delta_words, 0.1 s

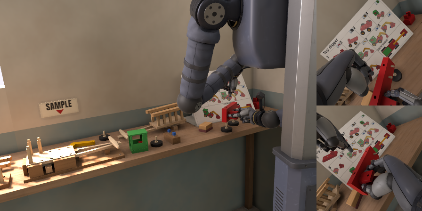R 334 356 1166, -80 23 55, 56 0 83, 24, tips 16 27 124, 25 65 125, 7 65 126, -10 43 56, -22 42 51. L 339 271 1229, -2 98 17, 10 17 -98, 0, tips 21 -44 81, 17 -48 125, 6 -43 75, -10 -41 66, -22 -39 60. Base. Camera 443, -2 24 97, 100 7 0

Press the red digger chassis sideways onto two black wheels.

R right 0 tipaway 0 close 15t503535485i497482493m498481491r500500500l500500500 L down 2t500500500i500500500m500500500r500500500l500500500 B500500500
